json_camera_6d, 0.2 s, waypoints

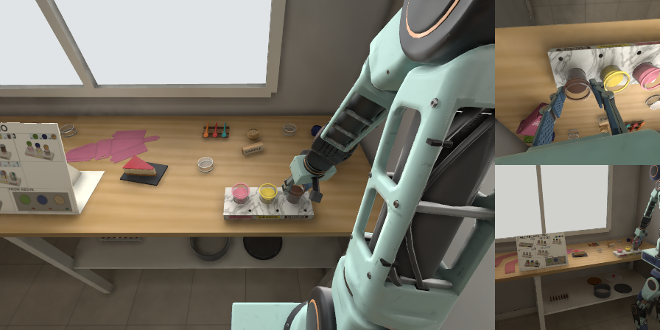R 158 73 730, -7 42 90, -98 15 -14, 58. Base. Camera 1534, 0 -67 -74
{"arm": {"position": [0.158, 0.073, 0.730], "rotation": [0.196, 0.894, -0.402, -0.978, 0.150, -0.145], "gripper": 0.058}, "base": [0.000, 0.000, 0.000]}

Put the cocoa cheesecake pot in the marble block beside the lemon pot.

{"arm": {"position": [0.158, 0.079, 0.737], "rotation": [0.197, 0.894, -0.402, -0.978, 0.150, -0.145], "gripper": 0.052}, "base": [0.000, 0.000, 0.000]}
